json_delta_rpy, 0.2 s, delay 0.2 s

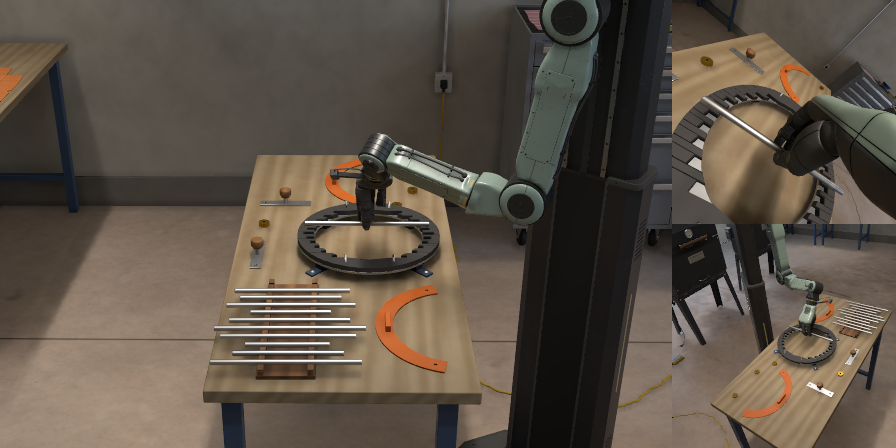R 89 -476 90, 1 0 -100, -80 -60 -1, 6, tips 20 44 148, 30 69 150, 8 69 150, -13 52 67. Base. Camera 1795 725 1140, -71 -54 -45, -60 80 0

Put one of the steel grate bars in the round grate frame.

{"arm": {"position": {"x": -0.7, "y": -0.4, "z": -1.0}, "grip": 0.00}}
